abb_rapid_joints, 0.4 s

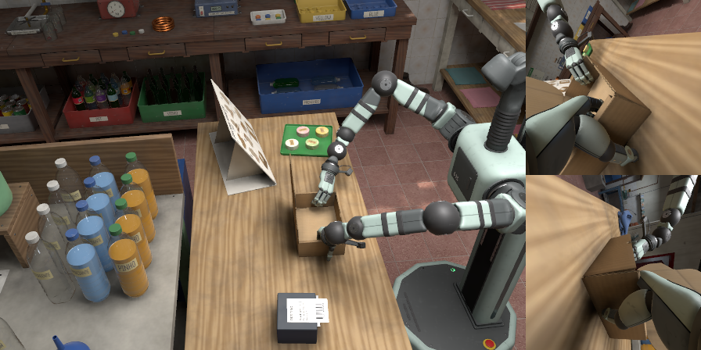R joints 124 26 15 98 -28 -7 -100, 575 -110 841, 50 16 -85, 11 96 24, 5, tips 8 28 103, 17 45 103, 4 47 103, -10 49 103. L joints 115 19 36 71 5 -45 -100, 584 98 835, 12 2 -99, 4 100 2, 61, tips 12 -1 105, 17 -72 104, 3 -77 105, -11 -70 102. Torso joints 617. Base. Camera 832 1119 2069, -4 -75 -65, -99 9 -5
T_ROB_R: MoveAbsJ [123.7,25.9,15.0,97.7,-28.1,-6.6,-99.6], vmax, fine, tool0;
T_ROB_R: g_MoveTo 5.4;
T_ROB_R: Set_thumb [7.7,27.9,103.4];
T_ROB_R: Set_index [16.9,44.5,102.5];
T_ROB_R: Set_middle [3.5,47.3,102.8];
T_ROB_R: Set_ring [-10.5,49.0,102.5];
T_ROB_L: MoveAbsJ [114.6,19.0,35.6,71.1,5.2,-45.4,-100.0], vmax, fine, tool0;
T_ROB_L: g_MoveTo 60.8;
T_ROB_L: Set_thumb [12.5,-1.3,104.7];
T_ROB_L: Set_index [16.9,-72.2,103.9];
T_ROB_L: Set_middle [3.4,-77.2,105.1];
T_ROB_L: Set_ring [-10.5,-69.7,102.3];
Set_torso [617.2];
Set_base [0.0,0.0,0.0];

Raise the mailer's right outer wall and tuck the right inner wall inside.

T_ROB_R: MoveAbsJ [126.7,24.6,13.7,99.4,-26.1,-7.3,-99.7], vmax, fine, tool0;
T_ROB_R: g_MoveTo 0.0;
T_ROB_R: Set_thumb [18.7,67.9,78.4];
T_ROB_R: Set_index [16.9,27.5,93.5];
T_ROB_R: Set_middle [4.3,38.0,98.8];
T_ROB_R: Set_ring [-9.7,41.8,99.9];
T_ROB_L: MoveAbsJ [113.7,17.6,34.2,71.0,6.3,-44.0,-100.2], vmax, fine, tool0;
T_ROB_L: g_MoveTo 59.7;
T_ROB_L: Set_thumb [12.5,-1.8,104.8];
T_ROB_L: Set_index [17.5,-72.0,105.9];
T_ROB_L: Set_middle [3.3,-76.6,105.4];
T_ROB_L: Set_ring [-10.6,-70.2,102.3];
Set_torso [616.3];
Set_base [0.0,-0.1,0.0];
